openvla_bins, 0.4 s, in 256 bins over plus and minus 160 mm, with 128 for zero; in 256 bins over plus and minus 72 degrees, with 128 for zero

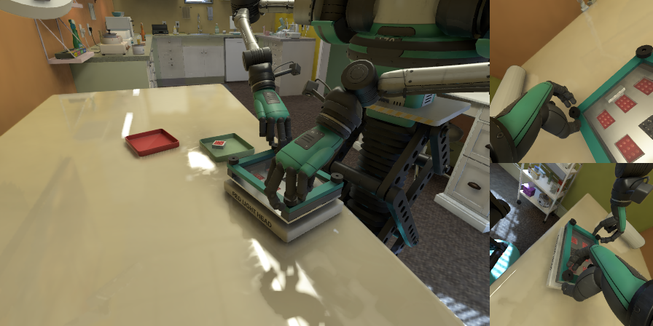R 79 -46 691, -1 88 47, 34 44 -83, 34, tips 15 22 124, 24 71 125, 6 72 125, -10 40 66, -21 39 59. L 83 63 489, -1 88 48, 90 -21 39, 34, tips 15 -22 124, 24 -71 125, 6 -72 125, -10 -40 66, -22 -39 59. Base. Camera 380, 1 -88 -47

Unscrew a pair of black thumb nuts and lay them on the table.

127 128 129 128 126 127 67 128 132 128 128 124 128 128 124 128 128 128 128 128 128 128 128 128 128 128 126 127 51 128 121 128 128 136 128 128 136 128 128 128 128 128 128 128 128 128 128
